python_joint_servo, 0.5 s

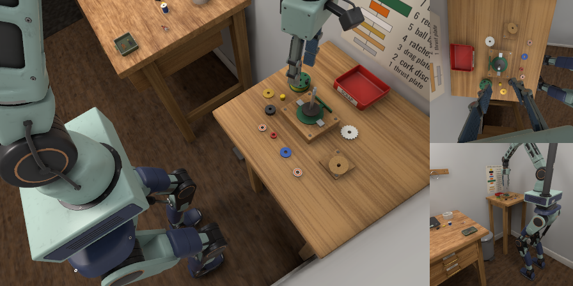R joints -7 30 -16 95 10 57 56, 542 -44 1001, -1 0 -100, -93 -37 0, 54. Torso joints 380. Base. Camera 246 -355 1479, 8 48 -87, 85 -49 -19
arm.servo_j([-0.127, 0.532, -0.287, 1.655, 0.175, 0.987, 0.971])
arm.gripper.move(0.054)
torso.move(0.380)
base.move(0.000, 0.000, 0.000)

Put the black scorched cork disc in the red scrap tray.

arm.servo_j([-0.041, 0.664, -0.269, 1.651, 0.216, 0.861, 0.876])
